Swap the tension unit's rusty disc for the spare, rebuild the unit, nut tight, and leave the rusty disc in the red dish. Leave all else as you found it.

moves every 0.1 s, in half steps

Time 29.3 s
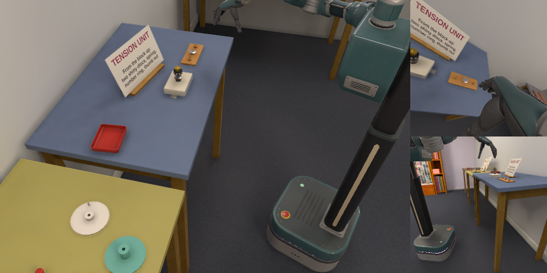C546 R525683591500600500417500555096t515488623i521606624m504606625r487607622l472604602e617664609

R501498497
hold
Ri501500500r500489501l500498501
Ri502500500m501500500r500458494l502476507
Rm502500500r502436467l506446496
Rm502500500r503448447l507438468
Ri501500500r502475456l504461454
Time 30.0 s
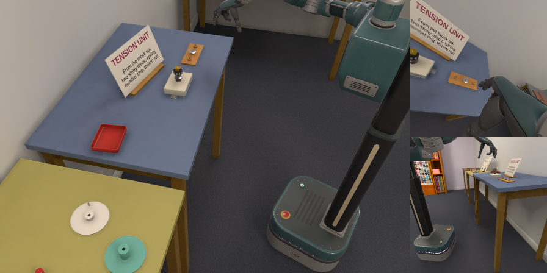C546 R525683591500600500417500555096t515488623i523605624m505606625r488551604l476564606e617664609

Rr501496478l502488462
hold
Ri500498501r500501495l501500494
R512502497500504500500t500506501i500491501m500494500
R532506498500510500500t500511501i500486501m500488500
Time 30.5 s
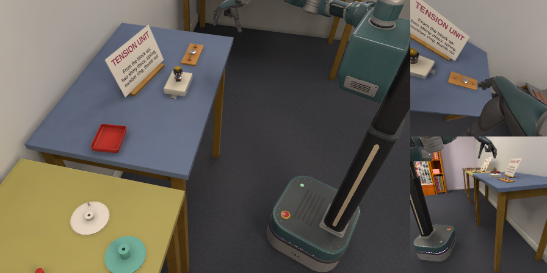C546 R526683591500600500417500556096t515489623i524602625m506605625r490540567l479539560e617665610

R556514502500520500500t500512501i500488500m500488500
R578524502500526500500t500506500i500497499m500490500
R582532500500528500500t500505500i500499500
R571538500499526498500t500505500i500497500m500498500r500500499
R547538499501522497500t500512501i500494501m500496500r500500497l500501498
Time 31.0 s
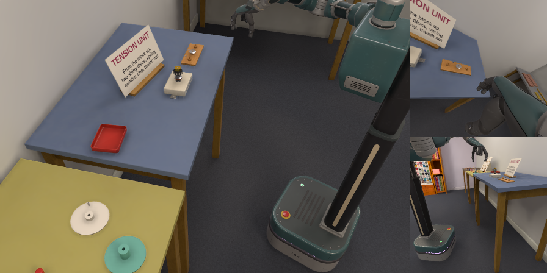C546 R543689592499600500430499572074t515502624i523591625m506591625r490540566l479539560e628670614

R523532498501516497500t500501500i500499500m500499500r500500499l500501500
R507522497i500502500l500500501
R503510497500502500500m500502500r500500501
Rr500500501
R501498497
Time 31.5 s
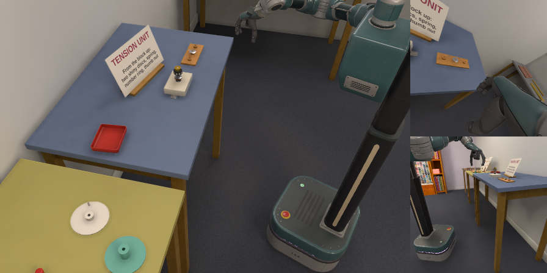C546 R546694592500600500436499577072t515503624i524590626m506591625r490540566l479539560e630673614

hold
hold
hold
R500498496
hold
R500498496
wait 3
B503506500
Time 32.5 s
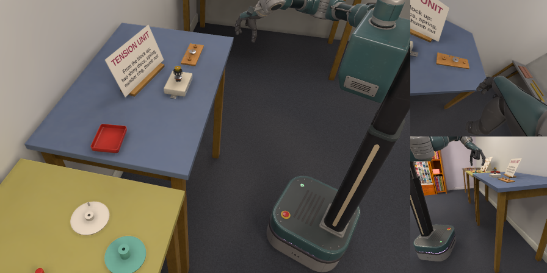C546 R546694592500600500436500577073t515503624i524591626m506591625r490540566l479539560e630672613

B507515500
R498500494 B512527500
R494500491 B517537500
B521546500
B525552499
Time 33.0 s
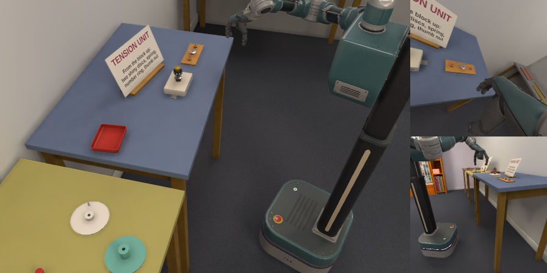C546 R533694583500600500436500577073t515503624i524591626m506591625r490540566l479539560e616672605

B527557499
B528561499
B529564500
B529564500
B529562500
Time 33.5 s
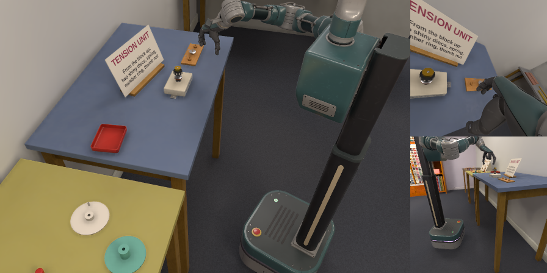C546 R504694565500600500436500577073t515503624i524591626m506591625r490540566l479539560e587672587

B527558499
B525553499
B521546499
B518538500
B513529500
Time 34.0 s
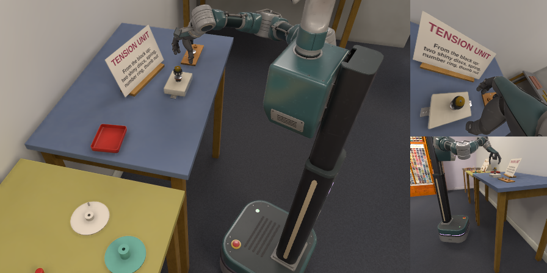C546 R481694551500600500436500577073t515503624i524591626m506591625r490540566l479539560e563672572

B509519500
hold
hold
hold
hold
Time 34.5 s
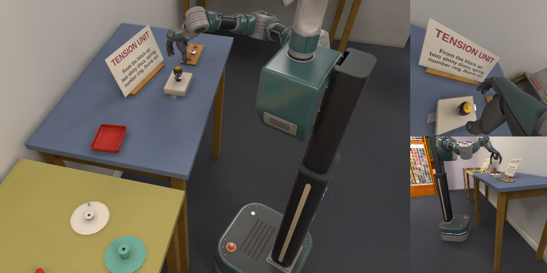C546 R475694548500600500436500577073t515503624i524591626m506591625r490540566l479539560e559672569

hold
hold
hold
hold
hold
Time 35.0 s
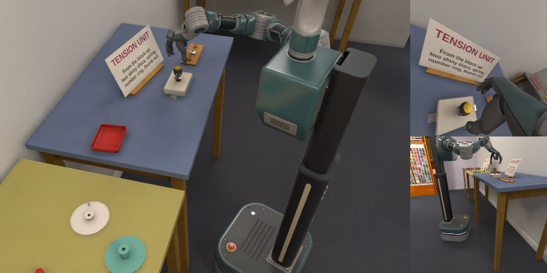C546 R475694547500600500436500577073t515503624i524591626m506591625r490540566l479539560e559672569

R500510494500516500500t500506500i500496500m500495500
R496520491500536500500t500511500i500490500m500489500
R496518491499558498500t500512500i500489500m500488500e453486484
R497508493499574498500t500511500i500489500m500488500e443436490
R500500496502586499500t500510500i500489500m500489500e440380495
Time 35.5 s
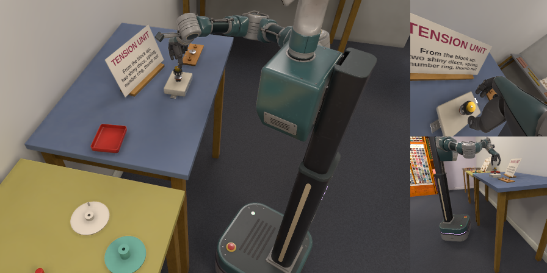C546 R474697546500600499468501595049t515515624i523579626m506579625r490540566l479539560e550669566

R501500497502592499500t500506499i500496499m500496499r500500499l500500499e436360484
R503498501502596499500t500498500i500499500m500499500r500499500
R502500499500596500500t500501500i500497500m500498500r500500501
R501502497500596500500t501509499i500494500m500494499r500500499e446422455
R501500497502596499500t500500501i500499500m500499500r500501500e452436454
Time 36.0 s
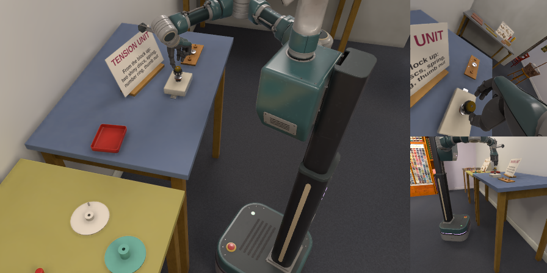C546 R474698546500600500549500587035t515521624i524571625m506571625r490540566l478539559e535641559

R500500496502596499500t500502500i500499500m500499500e457454455
R502502495499592498500i500501500m500501501e464458456
R500500496498564501500t500501500e477464468
R500498496500528500500
R502500495500506500500
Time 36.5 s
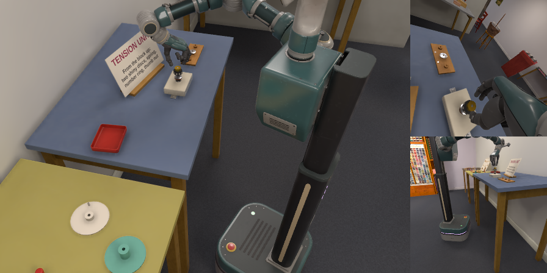C546 R474698546500600501591500542033t515523624i523571625m506571626r490540566l478539559e528631550

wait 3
R501498497
hold
hold
R503498497
hold
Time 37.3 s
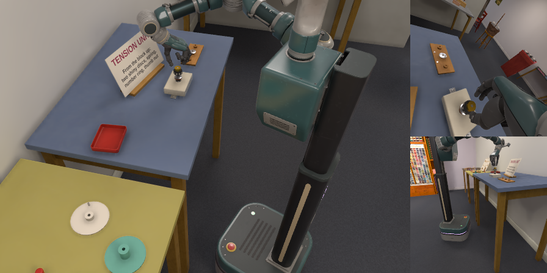C546 R474698546500600500591500542033t515523624i523571625m506571626r490540566l478539559e528631551

hold
hold
R499514498e493502494
R500528500e489498489
R500532500e490504491
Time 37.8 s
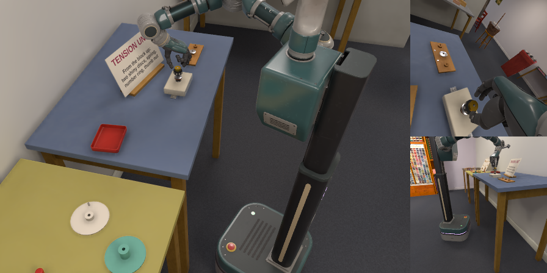C546 R474702547500600500591500542033t515523624i524571625m506571626r490540566l478539559e527631550

R501524497e494508496
R502514495
hold
hold
Rt500503500i500498500m500497500
Rt500508500i500492500m500491500
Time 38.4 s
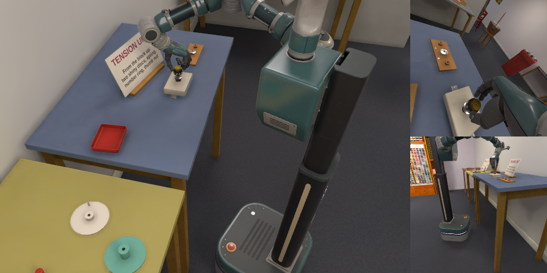C546 R474705546500600500591500542031t515524625i524570625m506569626r490540566l478539559e527631549

Rt500506500i500493500m500494500
Rt500508498i500496499m500496498r500500499
Rt501517495i499493498m500493497r500500497l501501498
Rt502524491i499491496m500489495
R502498499500496500500i499491497r500500497l501501497
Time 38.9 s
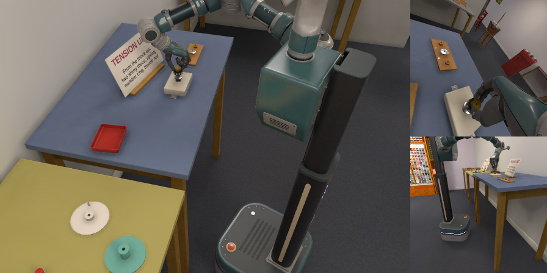C546 R474705546500600500591500542017t516531624i524563624m506564625r490541564l479540557e527631549

R502498499500480500500t502523492i499490497m500489496r500500497
R504498499500462500500t502524491m499488495l500500498
R504498499500446500500t501525491i498489497r500500497l500500498
R503500497500434500500t501526490l500500498
R503500497500414500500r500500497l500501498e527470515
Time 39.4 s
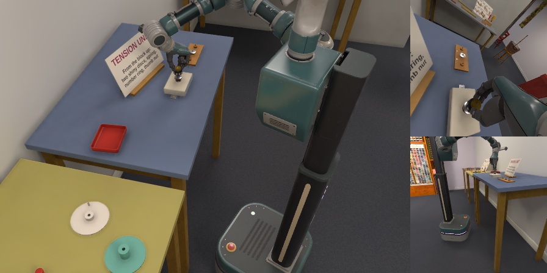C546 R474705546500600500565500576016t517531624i523563625m505563624r490540560l479540554e530629551

R503500497500394500500
R503498497500384500500r500501497l500501498e556466534
R504500499498382501500
R504500499498382501500e578480547
R506500498498382501500
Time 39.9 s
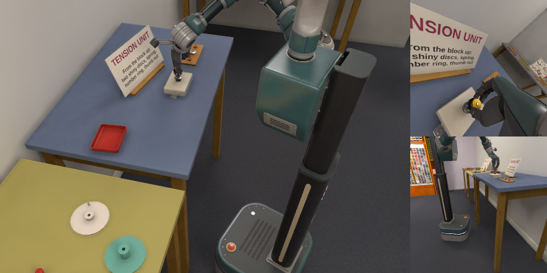C546 R474704546500600500470500595016t517531624i523563625m505563624r490541557l478541552e544621560

R505500496501382502500t500525490r499501499l500501499
R503500497499384503500e604532556
R503500497498390501500
R503500497498398501500
R503500497501410502500e553506516
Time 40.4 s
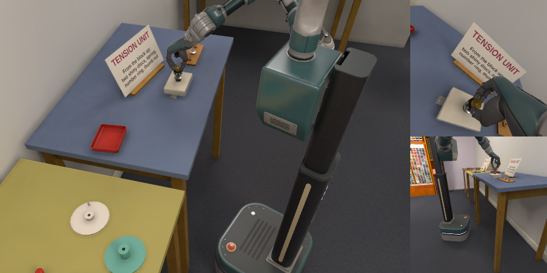C546 R475705546501600500405501530016t517532624i523563625m505563625r490542556l478542551e567625571

R503500497499422503500t499524491r500501500
R501500497498432501500
R501500497498436501500e517526511
R499500498498436501500e515558518
R499498498498436501500e512580519
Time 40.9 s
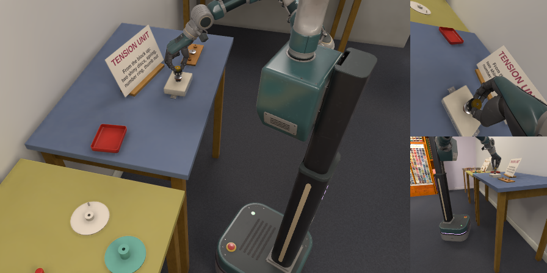C546 R475705546501600500404501471016t515532624i523563625m505564625r490543556l478542551e573630574

R500500500501434502500e501586514
R499500498501444502500e492572507
R501498497501468502500
hold
R501500497500498500500
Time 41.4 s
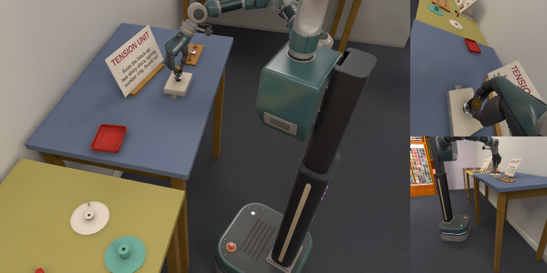C546 R475705547500600500418500443016t515532624i523563625m505564625r490543556l478542551e573643576

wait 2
Rt500515495i499493497m500493497
Rt500503500i500499500m500499500
Rt500499500i500501500m500501500
Rt500499500i500501500m500501500
Rt500499500i500502500m500502500
Rt500498500i500503500m500502500
Rt500494500i500505500m500505500r500499502l500498502
Rm501504500r500499504l500499502
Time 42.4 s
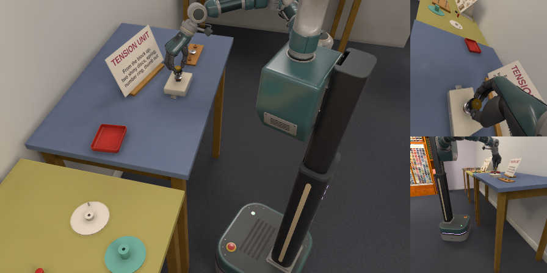C546 R475705547500600500418500443025t515528624i523567625m505568625r490542556l478542551e573643576

R499498496m501502500r500497505l501498505
Rr500499506l501499503
Rr500500504l501498505
R501498497r500500504l501499504
Rr500500502
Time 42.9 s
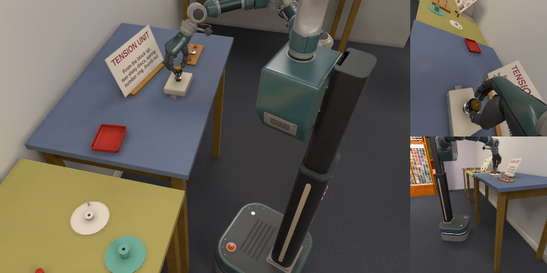C546 R475705546500600500418500443031t515524624i523570625m506570625r490541564l479539558e572643576

Rr500500502
Rl500500501
R493500498500502500500r500500501
R472500500500506500500
R458500502500510500500
R458500497500510500500
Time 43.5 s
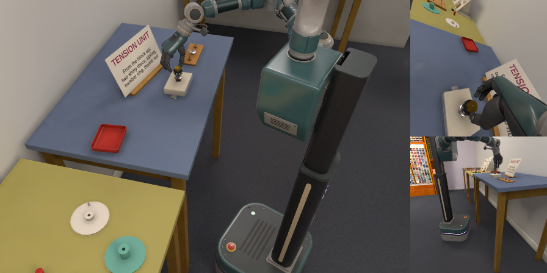C546 R470705547501600500416500446034t515521625i523570625m506570625r490540566l479539560e568644575

R470498488501510502500t500503500i500500501
R482498477501512502500t501505500
R494498468500512500500
R505498464500510500500t504505500
R517500466502510499500t506503500
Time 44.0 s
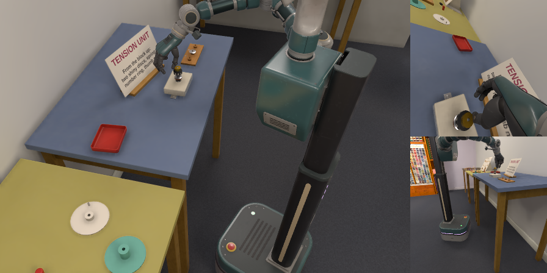C546 R465705543500600500411500454028t510526624i523570626m506570625r490540566l479539560e565642574

R528500472502512499500t508500500
R532502488500512500500t507496501e523482504
R529500504500512500500t504494501e526490505
R520500518500512500500t499496500e526494505
R510500526500512500500t497496500e521502505
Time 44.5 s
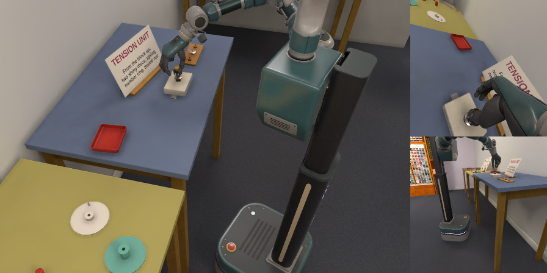C546 R472705542500600500407500463030t519525624i523570626m506570625r490540566l479539560e570638575

R499498530500512500500t496497500
R489498532500512500500t494498500
R477498530500510500500t492501500
R470498516500510500500t492505499
R470498499502510499500t495506499
